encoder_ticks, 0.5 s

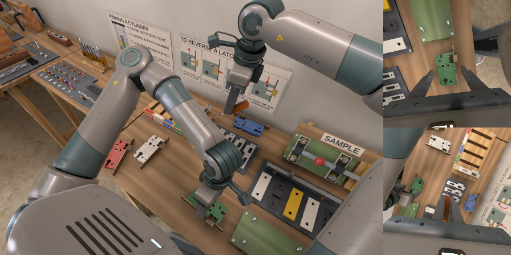R joints 126 23 -93 94 -54 93 -17, 527 -43 1118, -1 10 -100, 100 0 -1, 15. L joints 110 2 -91 127 -70 77 15, 309 -72 903, -5 2 -100, -95 29 6, 88. Torso joints 559. Base. Camera 105 -95 1537, 58 24 -78, 38 -93 -1
3479,2308,990,3119,1430,3106,1856,15,3304,2068,1017,3488,1247,2927,2222,88,559,0,0,2048

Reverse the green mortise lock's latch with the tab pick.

3480,2308,990,3119,1431,3107,1856,0,3270,2053,959,3504,1178,2895,2244,88,558,0,0,2048
